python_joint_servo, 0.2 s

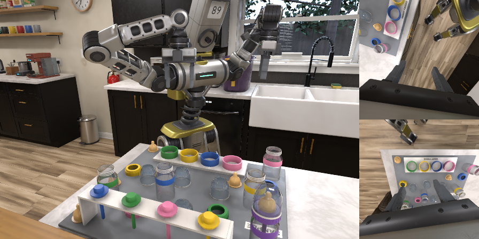R joints 155 61 -112 125 -50 104 -78, 275 -245 297, 6 -5 -100, 65 76 0, 71. L joints 152 17 -126 92 -29 84 -83, 373 62 314, -4 -5 -100, -71 71 -1, 68. Torso joints 452. Base. Camera 969 -668 450, -81 49 -33, 52 85 -2
right.servo_j([2.700, 1.070, -1.949, 2.178, -0.865, 1.817, -1.358])
right.gripper.move(0.071)
left.servo_j([2.647, 0.300, -2.193, 1.612, -0.506, 1.457, -1.452])
left.gripper.move(0.068)
torso.move(0.452)
base.move(0.000, 0.000, 0.000)

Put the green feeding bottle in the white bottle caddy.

right.servo_j([2.702, 1.196, -2.076, 2.188, -1.057, 1.876, -1.129])
left.servo_j([2.635, 0.310, -2.169, 1.761, -0.375, 1.243, -1.143])
